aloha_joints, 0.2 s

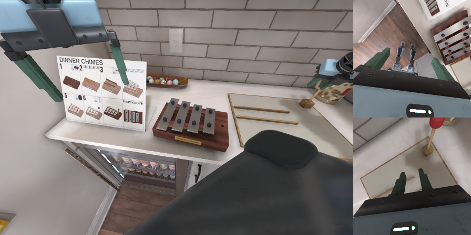R joints 109 118 -72 96 -107 78 -144, 252 -791 182, 28 -47 -84, -85 -53 1, 34. L joints 147 9 -88 80 122 -102 75, 432 -6 319, 0 0 -100, 0 -100 0, 110. Torso joints 439. Base. Camera 166 -41 439, 61 -36 -71, -51 -86 0
[2.565, 0.158, -1.538, 1.393, 2.134, -1.781, 1.307, 1.00, 1.904, 2.051, -1.255, 1.673, -1.860, 1.359, -2.505, 0.31, 0.439, 0.000, 0.000, 0.000]

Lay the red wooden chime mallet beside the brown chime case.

[2.570, 0.157, -1.536, 1.389, 2.135, -1.786, 1.307, 1.00, 1.906, 2.026, -1.260, 1.489, -1.880, 1.240, -2.616, 0.31, 0.437, 0.000, 0.000, 0.000]
